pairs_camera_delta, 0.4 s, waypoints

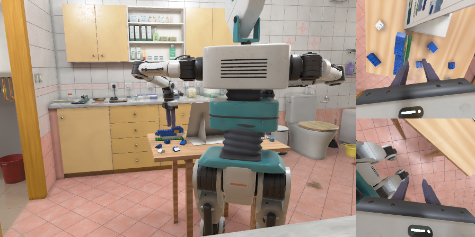R 441 75 1289, 1 98 19, 78 -13 61, 46. L -44 46 1651, 7 97 24, 51 17 -84, 46. Base. Camera 475, -1 -98 -19

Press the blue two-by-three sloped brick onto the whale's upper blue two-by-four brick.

R: position x=+0 y=+0 z=+0 | L: position x=+57 y=+45 z=-47 rotation rx=+3.5 ry=-26.6 rz=-10.2 | base forward=+0 left=+0 turn_left=+0.0
